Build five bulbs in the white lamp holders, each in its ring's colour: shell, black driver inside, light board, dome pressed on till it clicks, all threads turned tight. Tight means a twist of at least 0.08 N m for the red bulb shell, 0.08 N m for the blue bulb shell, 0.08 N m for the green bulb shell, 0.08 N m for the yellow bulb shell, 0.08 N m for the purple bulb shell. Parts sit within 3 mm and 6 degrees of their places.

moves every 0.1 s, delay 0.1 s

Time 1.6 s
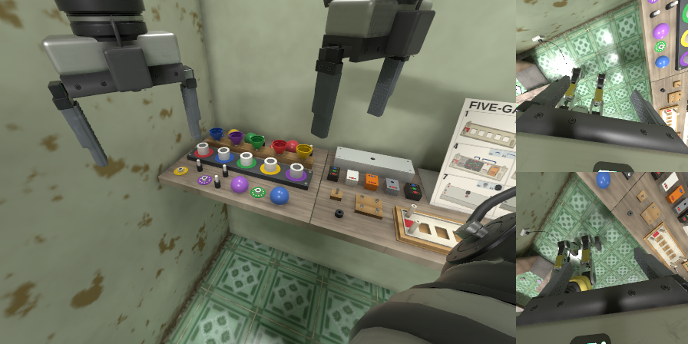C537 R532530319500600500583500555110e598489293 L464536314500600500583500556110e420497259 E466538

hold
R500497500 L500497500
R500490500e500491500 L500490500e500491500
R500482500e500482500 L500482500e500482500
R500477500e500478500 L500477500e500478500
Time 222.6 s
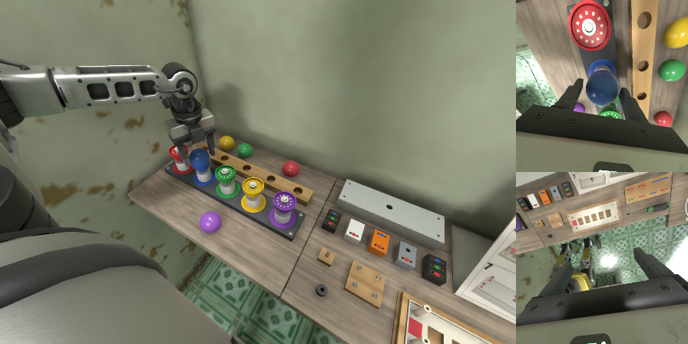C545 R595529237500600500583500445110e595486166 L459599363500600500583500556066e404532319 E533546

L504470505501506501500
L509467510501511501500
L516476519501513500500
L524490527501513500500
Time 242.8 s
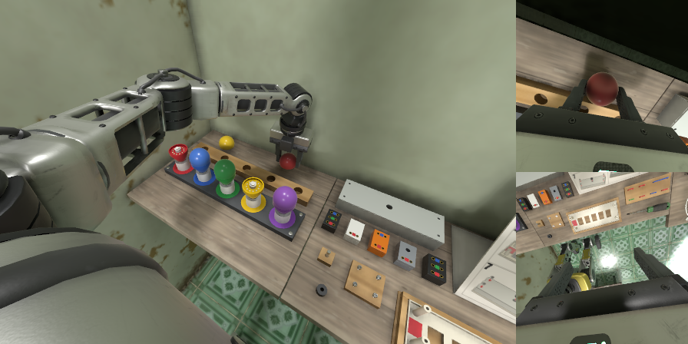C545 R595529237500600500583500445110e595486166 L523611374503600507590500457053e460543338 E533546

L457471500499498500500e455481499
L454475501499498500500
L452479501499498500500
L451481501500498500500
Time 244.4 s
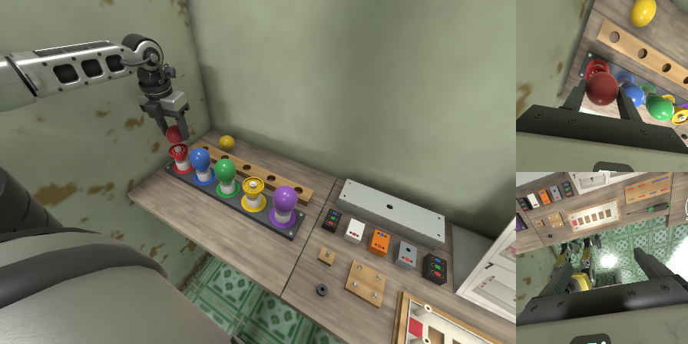C545 R595528237500600500583500445110e595486166 L442590375503600506595500468053e399530314 E533546

L496514500
L499507500
L500502500500499500500
L501500500
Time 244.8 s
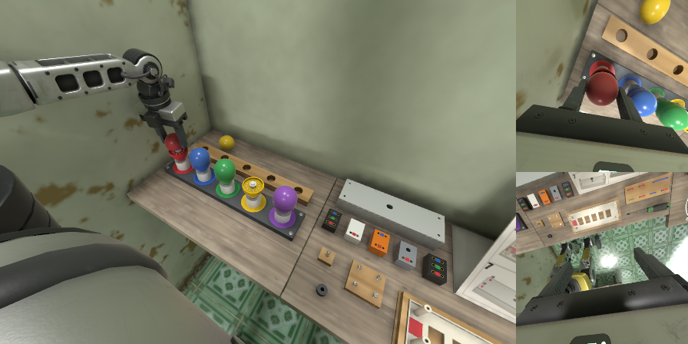C545 R595528237500600500583500445110e595486166 L440595375502600506595500468053e398530313 E533546

hold
hold
hold
L500506500500500500490
L501512501
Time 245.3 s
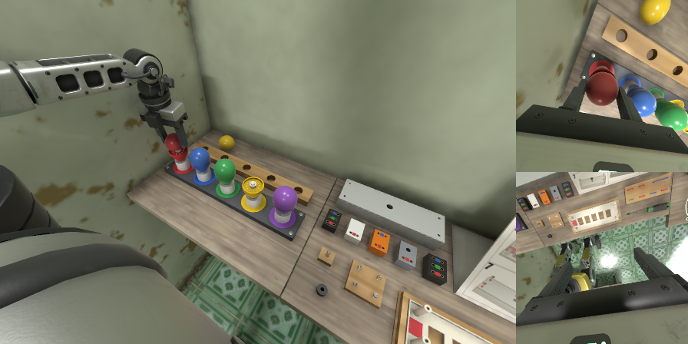C545 R595528237500600500583500445110e595486166 L440595375502600506595500469053e398530313 E533546

L501515501
L500515500
L500513500
L499515500
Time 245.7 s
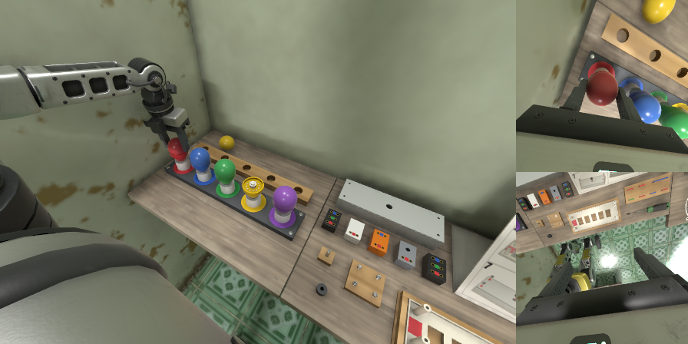C545 R595528237500600500583500445110e595486166 L440599376502600507595500469052e399531314 E533546

L499516500
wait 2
L499518500
L499520500
hold
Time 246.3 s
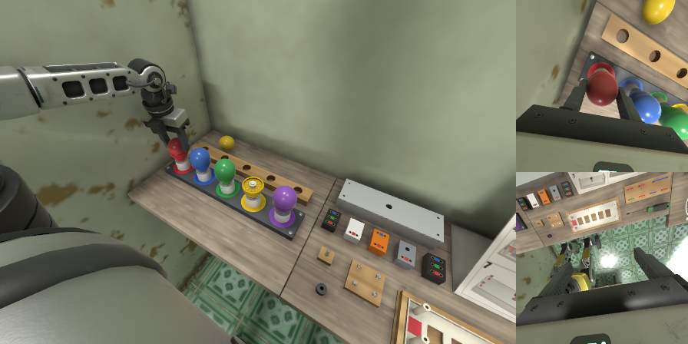C545 R595529237500600500583500445110e595486167 L440599376503600508595500469052e398531315 E533546

hold
hold
L499513500
L499508500
L500504500
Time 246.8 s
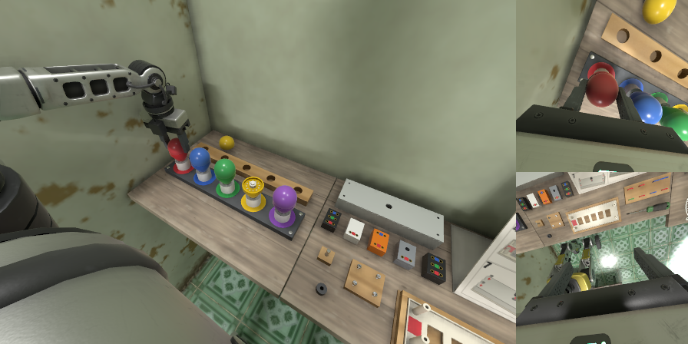C545 R595528237500600500583500445110e595486167 L440600376502600508595500469052e398531314 E533546

L500500500
L500499500
hold
hold
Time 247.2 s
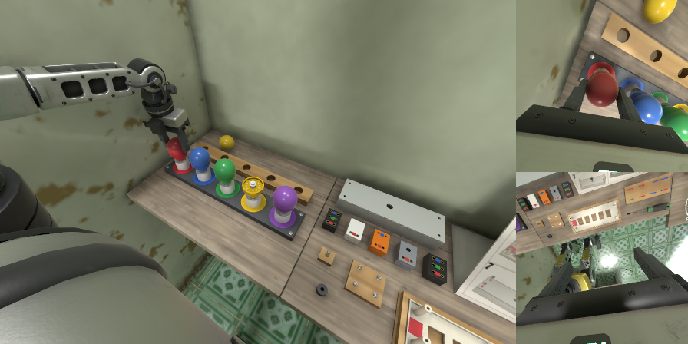C545 R595528237500600500583500445110e595486166 L440600375502600507595500469052e398531313 E533546

L500499500499501500514
hold
hold
hold
L500500500500500500500
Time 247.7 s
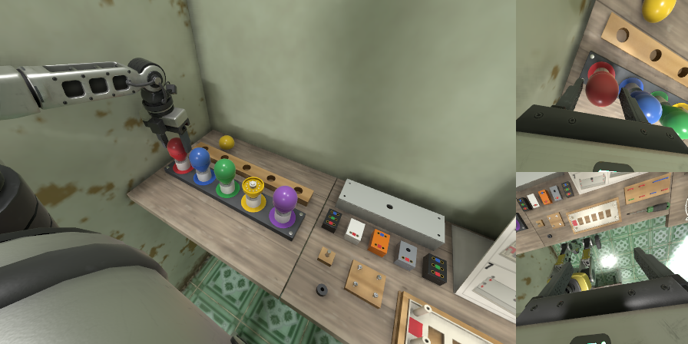C545 R595528237500600500583500445110e595486166 L440599375502600506595500468066e399531314 E533546

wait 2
L500491500
L500480501500499500500
L504471505501497500500
L510467510501496500500
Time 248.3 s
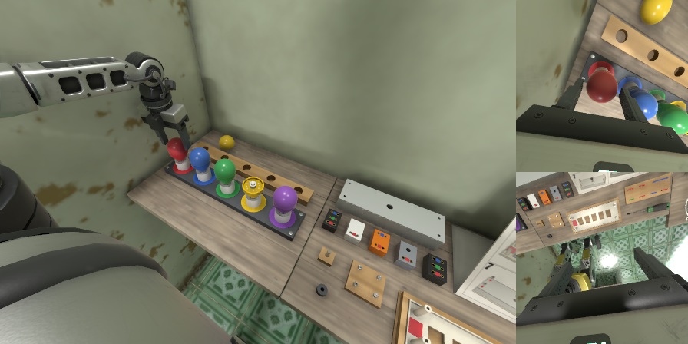C545 R595528237500600500583500445110e595486166 L440595375502600507595500469066e398531313 E533546

L518477519501495500500e514497517
L524492526501494499500e522498524
L528507531501494500500e529500527
L530518532502494500504
